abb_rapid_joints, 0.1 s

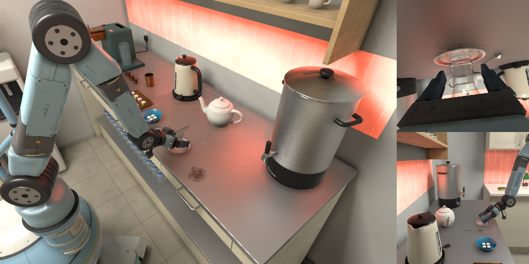R joints -18 24 19 144 -14 -40 -5, 573 364 895, 49 66 -57, -80 60 0, 80. Camera 765 -447 1608, -10 77 -63, 99 12 -1
MoveAbsJ [-18.4,23.5,19.4,144.2,-14.3,-40.0,-5.1], vmax, fine, tool0;
g_MoveTo 80.3;

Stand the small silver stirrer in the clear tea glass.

MoveAbsJ [-17.7,21.7,20.0,144.5,-15.0,-38.7,-4.0], vmax, fine, tool0;
